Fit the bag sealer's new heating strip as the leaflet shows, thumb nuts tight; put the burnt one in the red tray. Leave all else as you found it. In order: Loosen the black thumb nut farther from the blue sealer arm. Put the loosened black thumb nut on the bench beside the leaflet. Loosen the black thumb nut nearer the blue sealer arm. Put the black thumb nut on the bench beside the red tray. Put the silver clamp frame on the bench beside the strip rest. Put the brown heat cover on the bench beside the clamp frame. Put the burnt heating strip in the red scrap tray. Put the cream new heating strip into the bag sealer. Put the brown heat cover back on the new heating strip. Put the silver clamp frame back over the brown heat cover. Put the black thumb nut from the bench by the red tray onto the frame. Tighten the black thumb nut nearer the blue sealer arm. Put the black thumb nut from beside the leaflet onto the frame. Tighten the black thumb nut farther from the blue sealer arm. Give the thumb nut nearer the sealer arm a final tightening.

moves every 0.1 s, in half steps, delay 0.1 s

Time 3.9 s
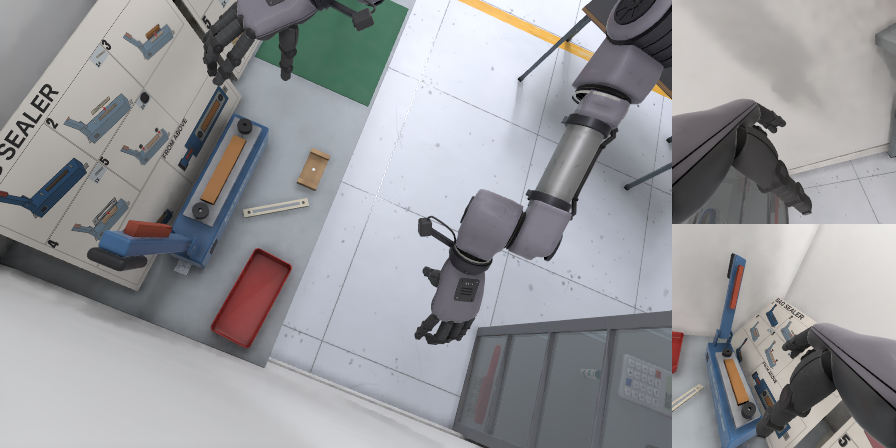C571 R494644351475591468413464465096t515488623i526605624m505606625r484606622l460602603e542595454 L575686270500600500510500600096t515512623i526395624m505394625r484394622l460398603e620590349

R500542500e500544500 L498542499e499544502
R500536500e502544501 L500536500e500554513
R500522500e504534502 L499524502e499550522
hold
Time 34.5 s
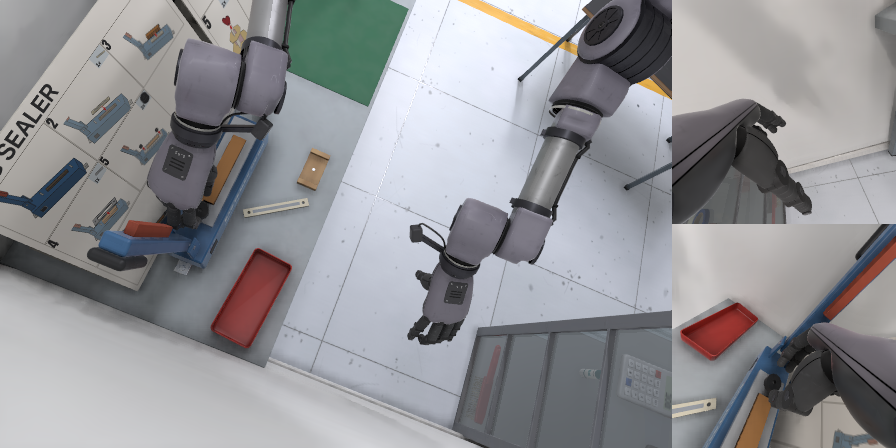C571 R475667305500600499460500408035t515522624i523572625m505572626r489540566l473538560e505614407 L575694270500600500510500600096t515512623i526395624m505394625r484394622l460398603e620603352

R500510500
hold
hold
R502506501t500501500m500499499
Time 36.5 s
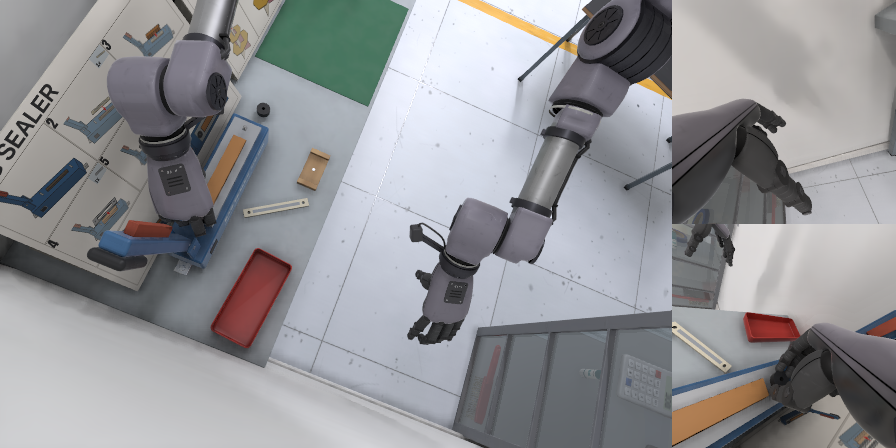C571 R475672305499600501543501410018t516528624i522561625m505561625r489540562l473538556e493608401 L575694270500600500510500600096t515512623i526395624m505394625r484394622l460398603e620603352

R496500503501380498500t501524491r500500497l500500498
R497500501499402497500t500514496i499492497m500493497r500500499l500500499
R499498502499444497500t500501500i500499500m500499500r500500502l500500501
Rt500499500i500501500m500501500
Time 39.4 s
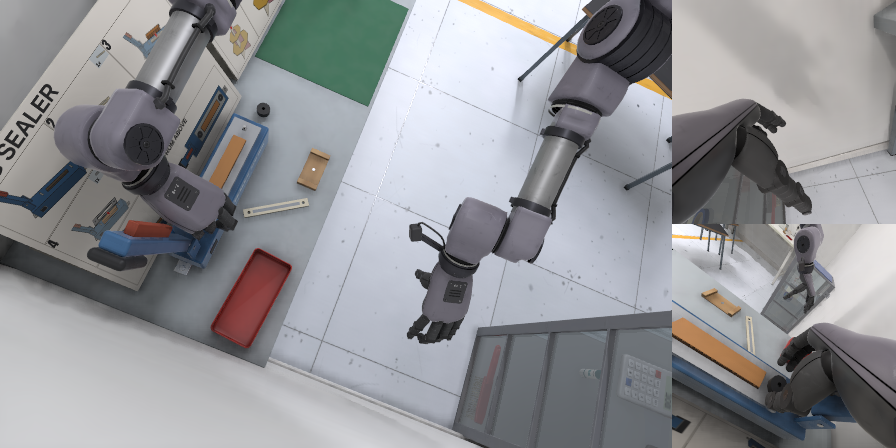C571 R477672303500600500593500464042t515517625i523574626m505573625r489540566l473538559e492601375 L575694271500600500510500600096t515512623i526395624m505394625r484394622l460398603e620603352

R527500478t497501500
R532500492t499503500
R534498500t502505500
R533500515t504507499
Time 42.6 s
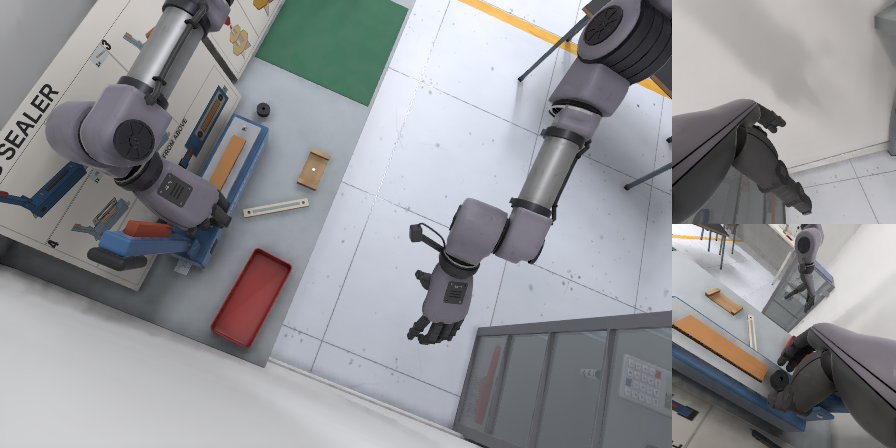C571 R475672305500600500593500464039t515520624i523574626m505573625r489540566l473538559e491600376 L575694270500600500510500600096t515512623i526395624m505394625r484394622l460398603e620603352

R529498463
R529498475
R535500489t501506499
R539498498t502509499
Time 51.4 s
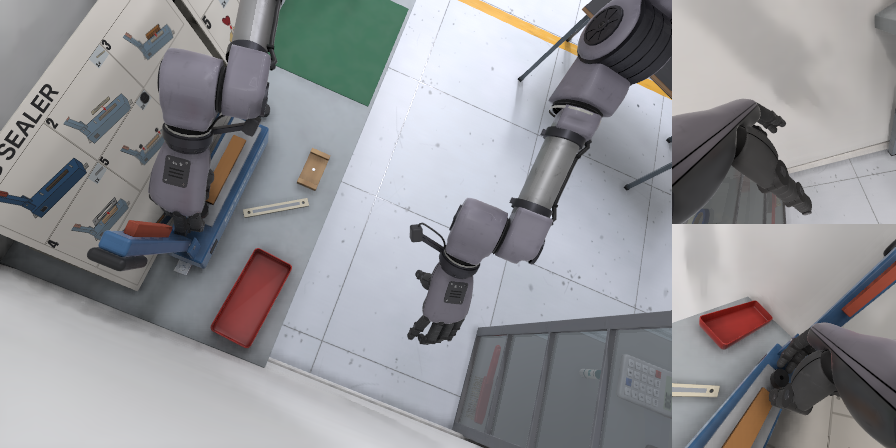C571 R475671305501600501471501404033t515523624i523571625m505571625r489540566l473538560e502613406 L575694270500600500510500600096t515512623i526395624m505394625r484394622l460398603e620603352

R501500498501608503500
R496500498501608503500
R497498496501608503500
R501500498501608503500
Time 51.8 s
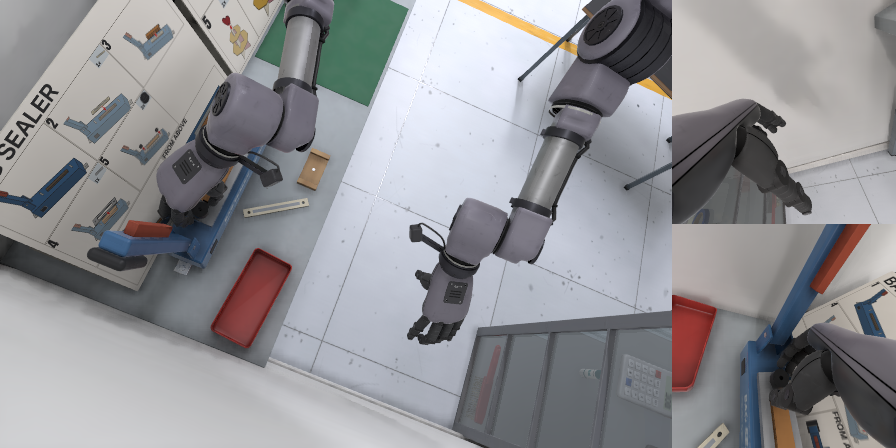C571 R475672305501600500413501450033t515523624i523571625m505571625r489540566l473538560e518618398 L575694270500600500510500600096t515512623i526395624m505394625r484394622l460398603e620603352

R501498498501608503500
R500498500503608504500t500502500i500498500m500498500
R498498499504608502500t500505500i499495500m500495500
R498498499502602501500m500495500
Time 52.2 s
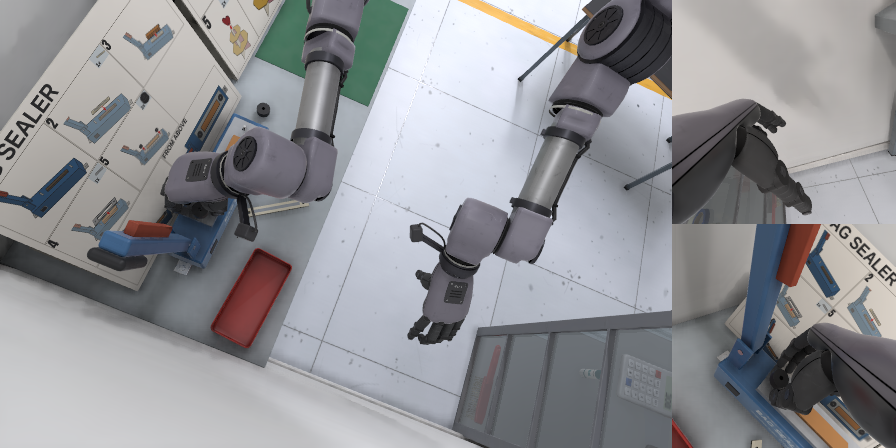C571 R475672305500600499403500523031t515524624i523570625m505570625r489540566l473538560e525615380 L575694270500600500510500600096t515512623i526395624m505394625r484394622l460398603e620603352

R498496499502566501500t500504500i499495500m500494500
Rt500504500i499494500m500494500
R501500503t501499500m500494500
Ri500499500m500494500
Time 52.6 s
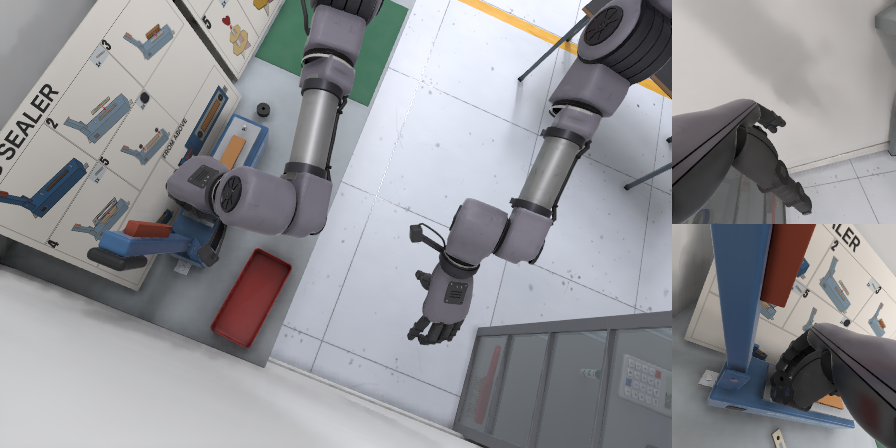C571 R475671305500600500419500558022t514527624i522564626m505564626r489540566l473538560e524609366 L575694270500600500510500600096t515512623i526395624m505394625r484394622l460398603e620603352

R500500500500494500500t501507499i500497499m500498499
R501502498500456500500t501517496i500494498m500496497r500500497l500500498
R503502499500414500500t501519495i499492497m500495496
R502500501500388500500i499491497m500493496r500500497l500500497
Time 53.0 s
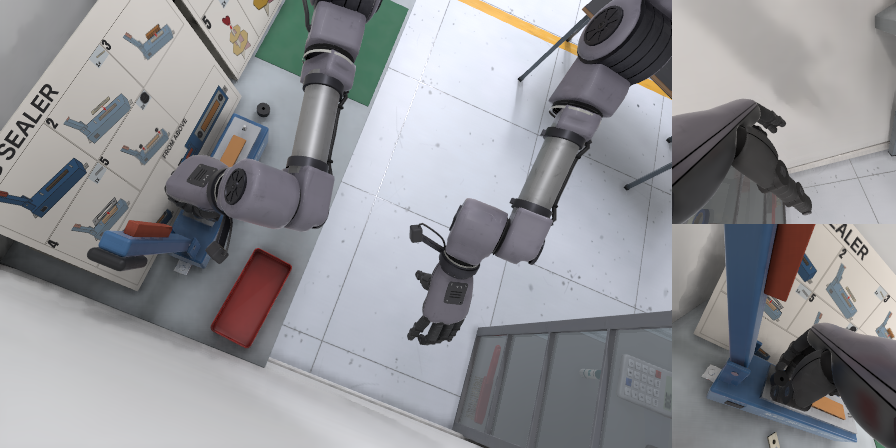C571 R474671305500600500413500549020t515528625i522563626m505562626r489540566l473538559e524611369 L575694270500600500510500600096t515512623i526395624m505394625r484394622l460398603e620603352

R500500500500384500500t501517495i499489497m500491497r500500497
R500500500500384500500t502519494i499488496m500491496l500500498
R500500500498382499500t502520493m500490496r500500497l500500498
R499500502498386499500r500500497l500500498
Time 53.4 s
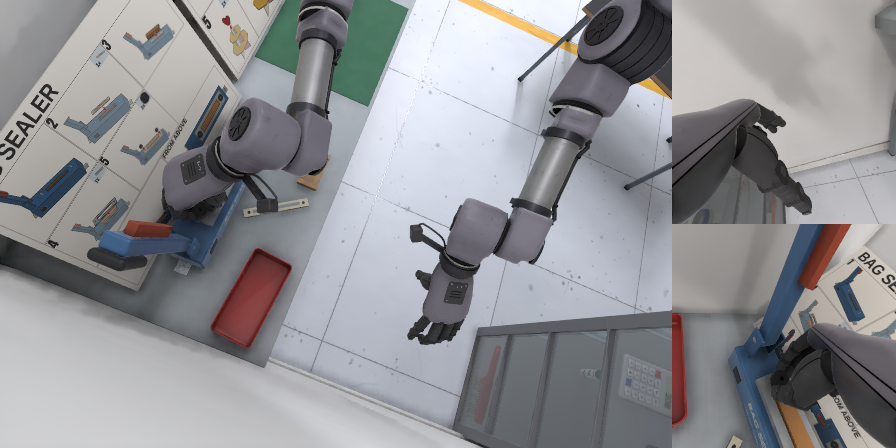C571 R475671305500600501407500463018t514529624i522563625m505562625r489540561l473538556e522618390 L575694270500600500510500600096t515512623i526395624m505394625r484394622l460398603e620603352

R499500502498384499500l500500498
R502500501498386499500r500501497l500501498
R502500501498384499500
R499500502499384497500
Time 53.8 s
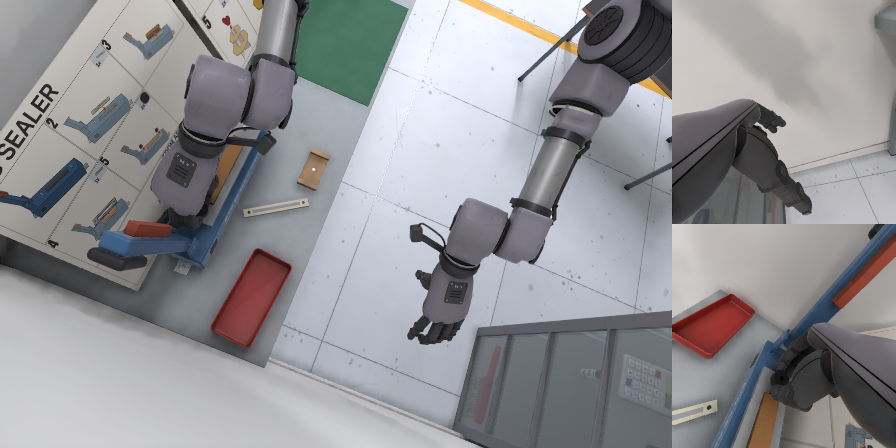C571 R475671305499600501454501411018t514529624i522563625m505561625r488541558l473538554e509616404 L575694270500600500510500600096t515512623i526395624m505394625r484394622l460398603e620603352

R499500502499384497500r500501499l500501498
R499500502499384497500
R499500502499384497500
R499500502502382496500
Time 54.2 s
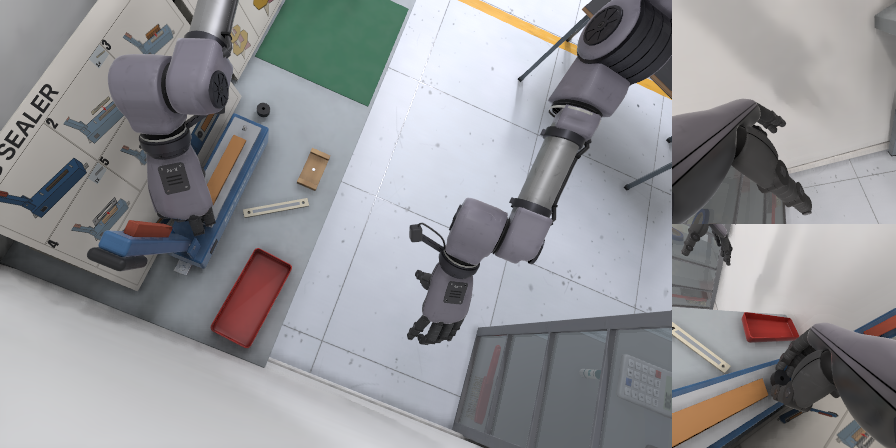C571 R475672305499600500542501409018t514529624i522563625m505561625r488542556l472539551e493608402 L575694270500600500510500600096t515512623i526395624m505394625r484394622l460398603e620603352

R499500502501382498500
R499500502501384498500
R499498502501392498500
R502494501504428497500
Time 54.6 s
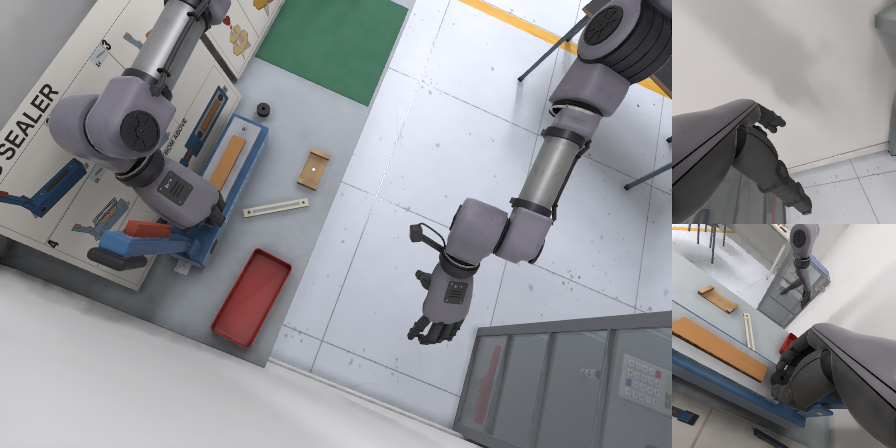C571 R475672305499600499595500468018t514530624i522563625m505562625r488542556l472539551e490601379 L575694270500600500510500600096t515512623i526395624m505394625r484394622l460398603e620603352

R502490501503470499500
R501492503
hold
hold
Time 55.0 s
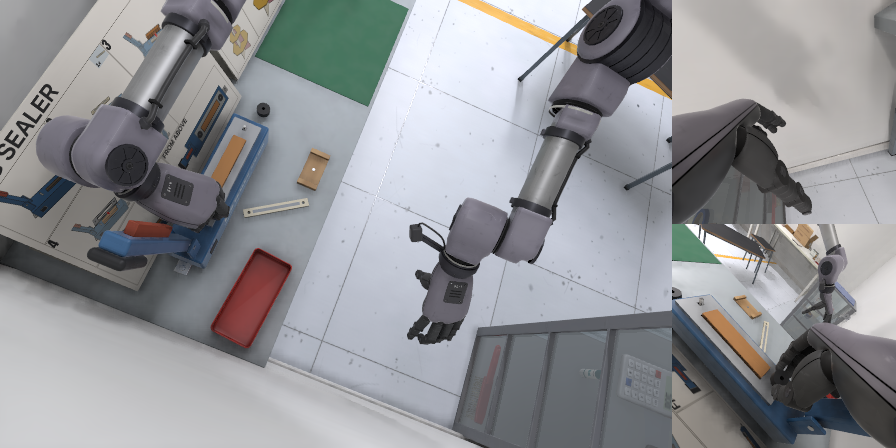C571 R475670305500600499599500490018t514529624i522563625m505561625r488542556l472539551e493597367 L575694270500600500510500600096t515512623i526395624m505394625r484394622l460398603e620603352

hold
R500492500
R503484499
R520480497494506503500
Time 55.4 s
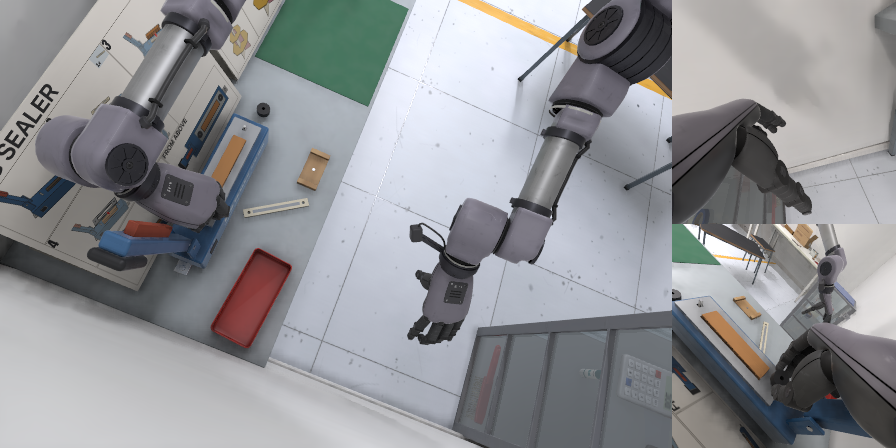C571 R475669305500600500599500490018t514529624i522563625m505561625r488542556l472539551e493597367 L575694270500600500510500600096t515512623i526395624m505394625r484394622l460398603e620603352

R544484494486512506500
R582504492480518508500
R602528487481524506500
R598558482497528496500
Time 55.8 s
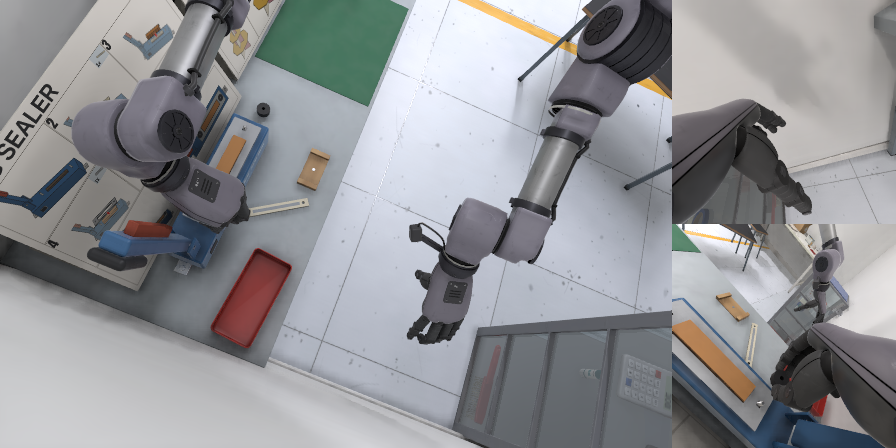C571 R483667304495600492598503483018t514529624i522563625m505561625r488542556l472539551e494604380 L575694270500600500510500600096t515512623i526395624m505394625r484394622l460398603e620603352

R576580482516526488500
R542580484520518488500
R520566492512510495500t502515496i499491497m500493497r500501500l500501500
R506548501t501505499i500497499m500498499
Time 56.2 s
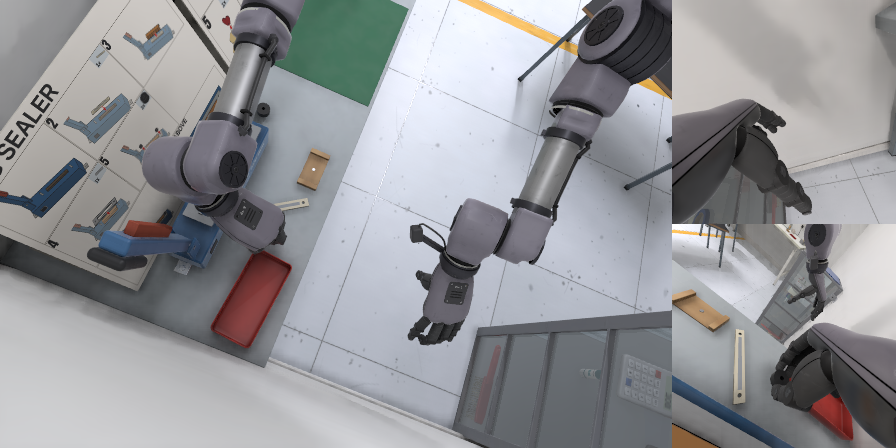C571 R499683300500600499594500465018t514529624i522563625m505562625r488542556l472539551e506609376 L575694270500600500510500600096t515512623i526395624m505394625r484394622l460398603e620603352

R501532503t500499500i500501500m500501500r500499500l500499500
R501514498500500500500r500499500l500499500
R499504497i500501500m500501500
Rt500500499i500501500
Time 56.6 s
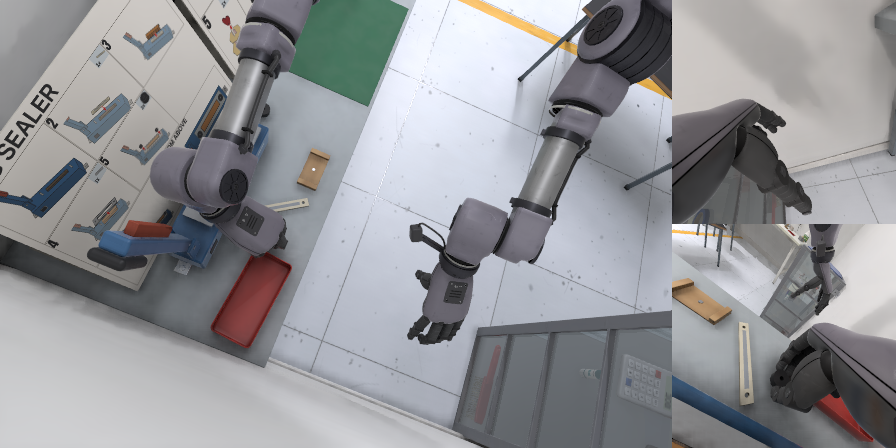C571 R500688300500600500593500464022t514527624i522565625m505563625r488542556l473539551e508608372 L575694270500600500510500600096t515512623i526395624m505394625r484394622l460398603e620603352

Rt500497500i500503500m500503500
Rt500493500i501507500m500509500r500499503l500499502
Rr500499505l500499505
Rt501497501r500500506
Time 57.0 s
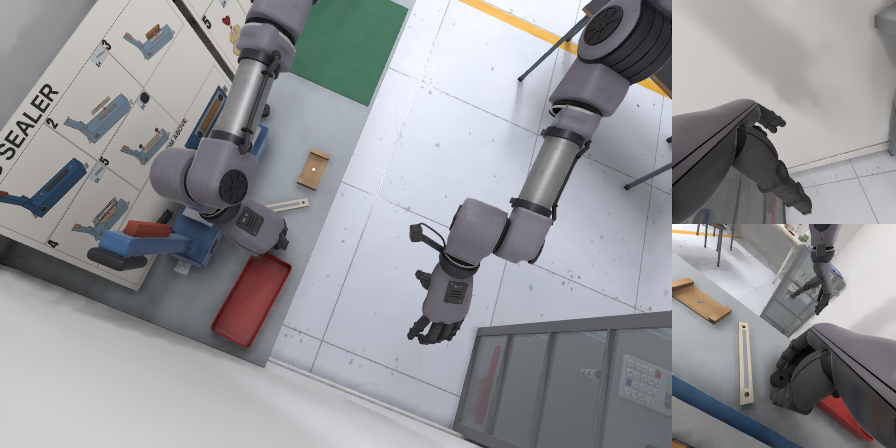C571 R500689300500600500593500464031t514523624i522569625m505569625r488541558l473538552e508607372 L575694270500600500510500600096t515512623i526395624m505394625r484394622l460398603e620603352

Rm500501500r500499506l500499505
R500498500t501499500i500501500m500501500r500499505l500500504
R500482500t500496500i500505500m500504500l500500503
R498462504497500501500t500492500i501508500m500508500
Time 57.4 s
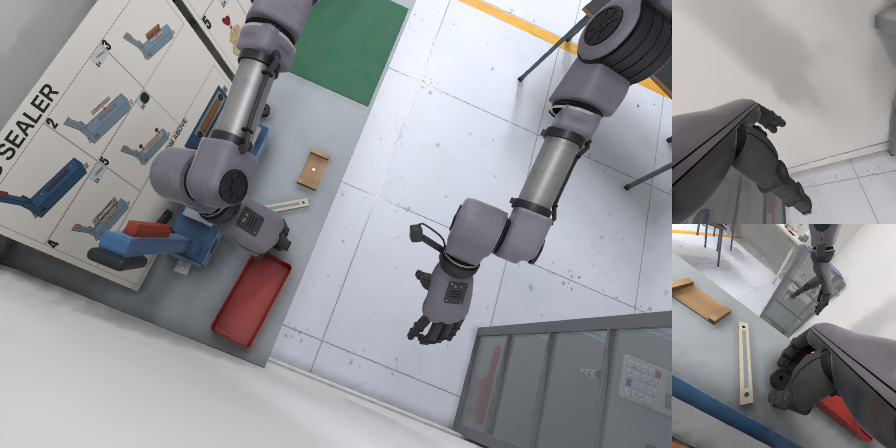C571 R500688300500600500593500464036t515521625i523572625m505572625r489540564l473537558e508608372 L575694270500600500510500600096t515512623i526395624m505394625r484394622l460398603e620603352

R494444515486500509500t500490500i501510500m500510500
R490434527475500516500t500490500i501509500m500510500
R483430545464500524500
R470436568455500528500
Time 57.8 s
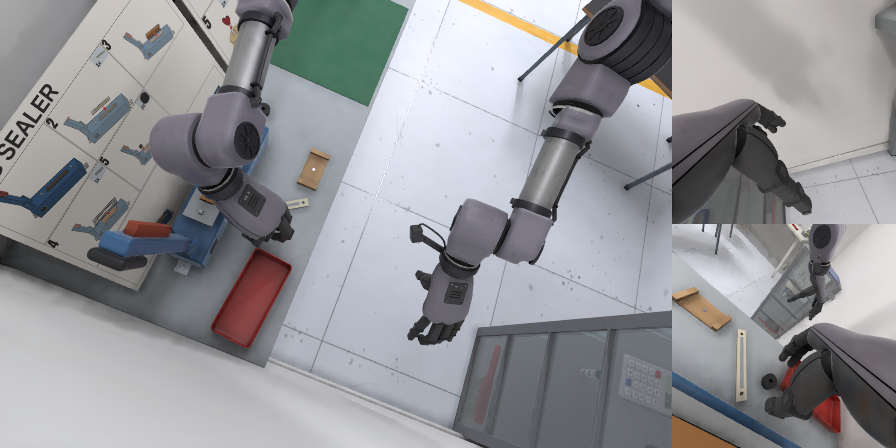C571 R498676303491599488593504464059t515510624i524584626m505584625r489540566l473538559e505612386 L575694270500600500510500600096t515512623i526395624m505394625r484394622l460398603e620603352

R460446592456500527500
R451464608474500515500
R452482599
R460502570
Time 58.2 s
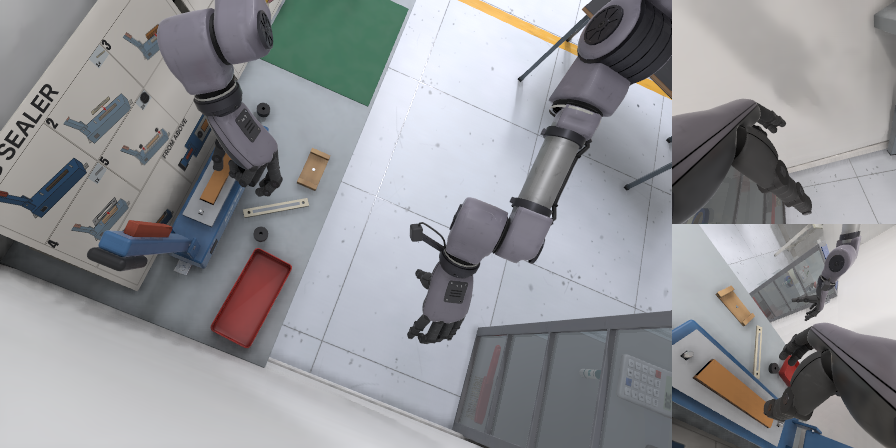C571 R491667319477591467592510462063t515508624i524585626m505586625r489540566l473538559e491606420 L575694271500600500510500600096t515512623i526395624m505394625r484394622l460398603e620603352

R474512545
R489512521
hold
R500500500
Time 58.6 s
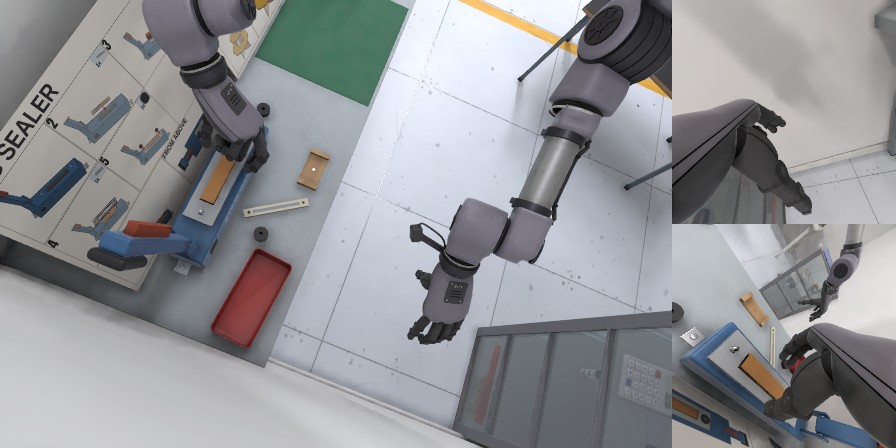C571 R485668330477591466592509462063t515508624i524585626m505586625r489540566l473538559e481596429 L575694270500600500510500600096t515512623i526395624m505394625r484394622l460398603e620603352

hold
R497500496505498498500
R492502489517498489500
R485506481532500479500
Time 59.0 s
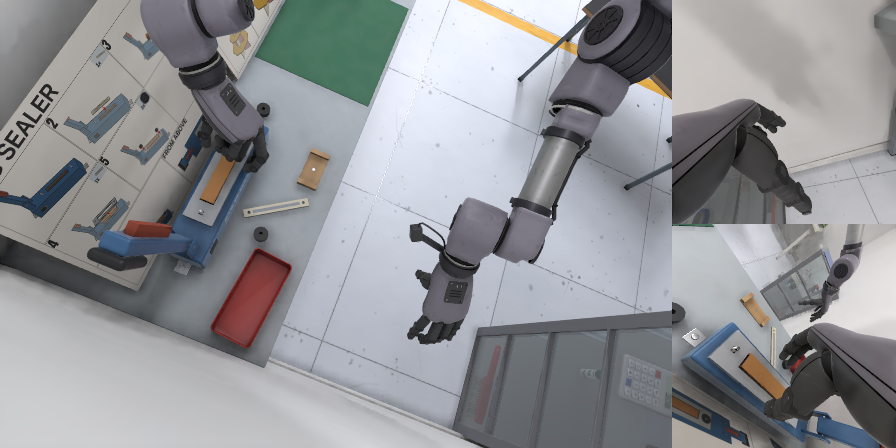C571 R485668329478592468593509463063t515508624i524585626m505586625r489540566l473538559e481596428 L575694271500600500510500600096t515512623i526395624m505394625r484394622l460398603e620603352

R481516476546502470500
R487528477547500468500t500504500i500498500m500497500
R497536485532500479500t500506500i500495500m500495500
R500532496516500491500m500495500
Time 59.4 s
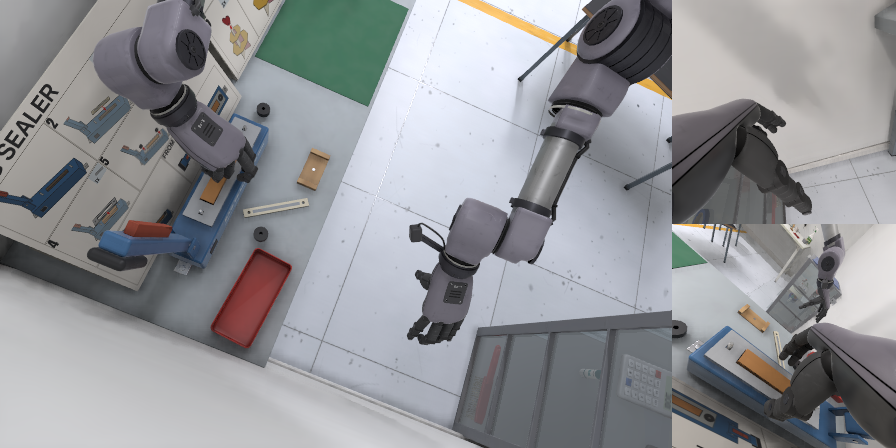C571 R482671326495600493593502464062t515508624i524585626m505586625r489540566l473538559e483602410 L575694270500600500510500600096t515512623i526395624m505394625r484394622l460398603e620603352

R501520503t500505500i500495500m500495500
Rt500504500i500495500m500495500
R500502500500500500500t500504500i500495500m500495500
Rt500501500i500499500m500499500
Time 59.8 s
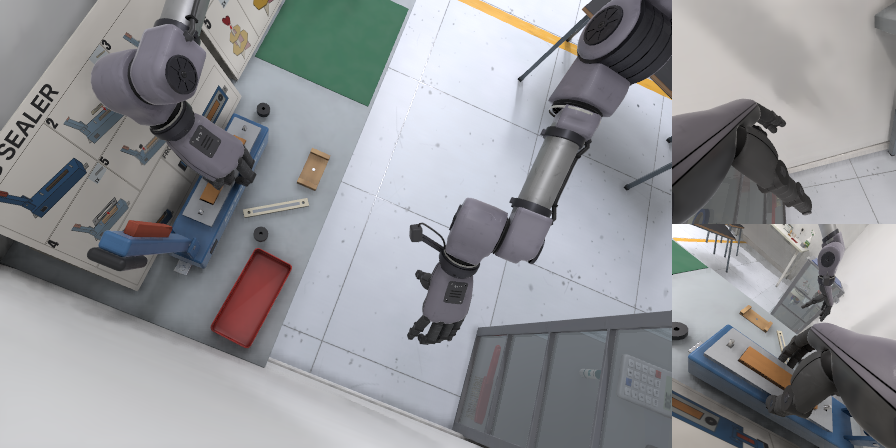C571 R483676326500600500593500464050t515514625i523579626m505580626r489540566l473538559e487604403 L575694270500600500510500600096t515512623i526395624m505394625r484394622l460398603e620603352

Rt501510499i500496500m500496499r500500499l500500499
Rt501519497i499492499m500492498r500500497l500500497
Rt501522496i499490498m500490497
R500500500t501523496i499487498m500488497r500500497
R500498500r500500497l500500498
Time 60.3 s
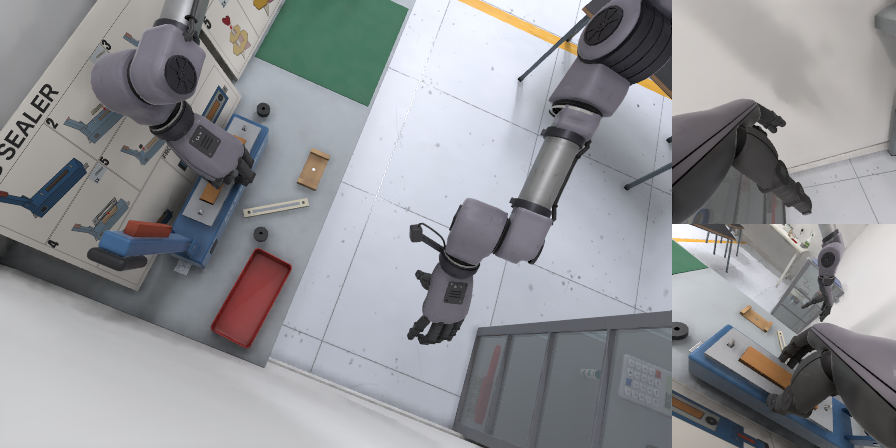C571 R483676326500600500593500464047t515516624i523578626m505578625r489540563l473538557e487604403 L575694270500600500510500600096t515512623i526395624m505394625r484394622l460398603e620603352

R500494500m500488497l500500498
R500488500t502522495r500500497l500500498
R500480500i499488498r500501497l500501498
R500476500
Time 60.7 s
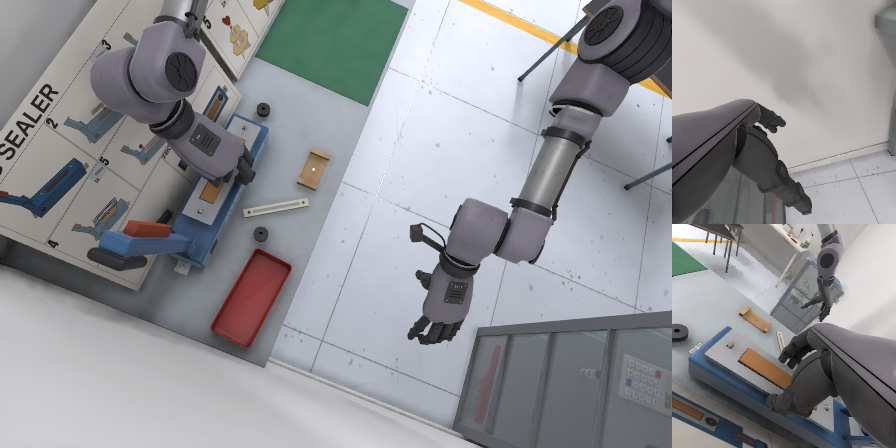C571 R483674326500600500593500464047t515516624i523578625m505578625r489540560l473538554e486604404 L575694270500600500510500600096t515512623i526395624m505394625r484394622l460398603e620603352

R500472500r500501498l500501498
R503468504
R511466513
R530468532r500501499l500501498
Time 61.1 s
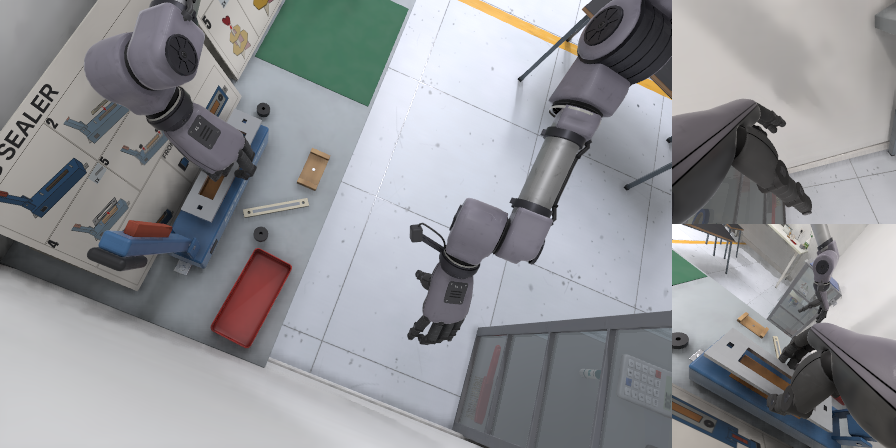C571 R483668327500600500593500464047t515516624i523578625m505578625r488541557l473539552e483602406 L575694270500600500510500600096t515512623i526395624m505394625r484394622l460398603e620603352

R557478558
R577490580
R587506587
R587518587
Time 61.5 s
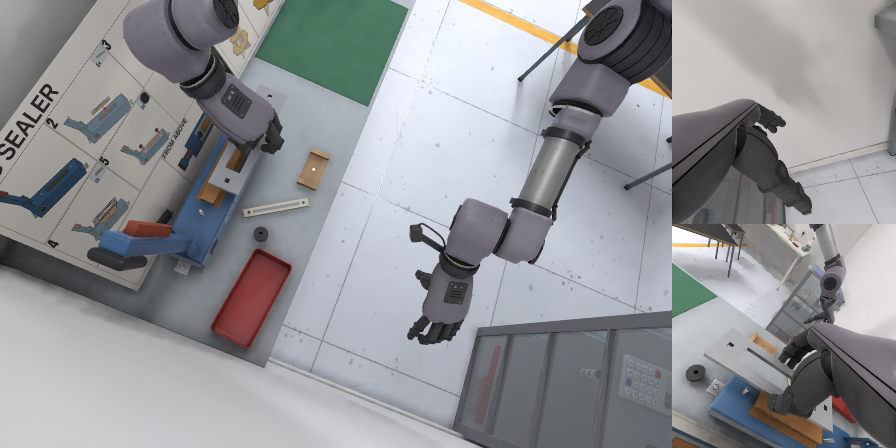C571 R493665337499600500593501464047t515516624i523578625m505578625r488542556l472540551e480597420 L575694270500600500510500600096t515512623i526395624m505394625r484394622l460398603e620603352

R586534585
R577548577
R568570568
R551578552
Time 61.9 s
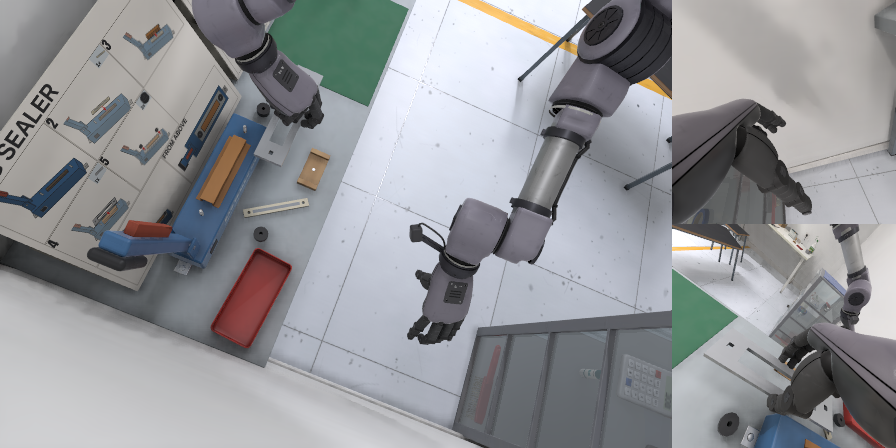C571 R510671354500600500593500464047t515516624i523578625m505578625r488542556l472540551e489599437 L575694270500600500510500600096t515512623i526395624m505394625r484394622l460398603e620603352

R529570527
R509548509
R500522500
R500506500
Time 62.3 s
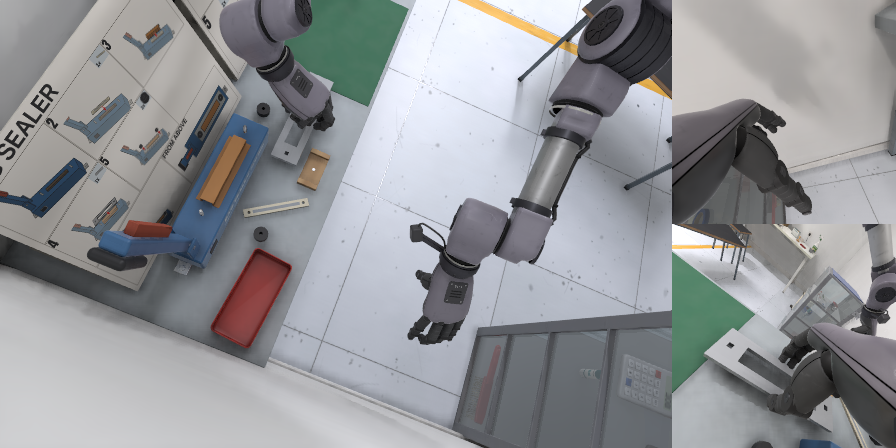C571 R518686361500600500593500464047t515516624i523578625m505578625r488542556l472540551e504606441 L575694270500600500510500600096t515512623i526395624m505394625r484394622l460398603e620603352

hold
hold
R500504500
R500508500499502502500
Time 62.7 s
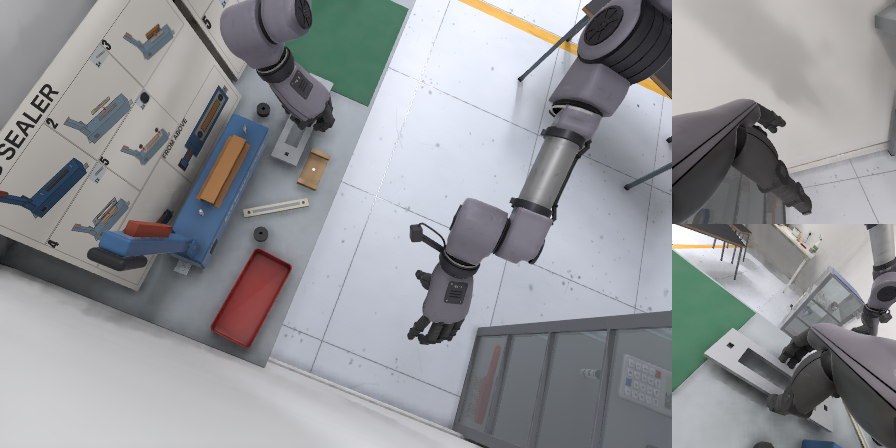C571 R518686361500600500593500464047t515516624i523578625m505578625r488542556l472540551e505607440 L575694270500600500510500600096t515512623i526395624m505394625r484394622l460398603e620603352

R500512500
R500514500t502517497i499491499m500491498r500501500
R498512499t501506500i500497500m500497500
R498506499t500499500i500501500m500501500r500499500
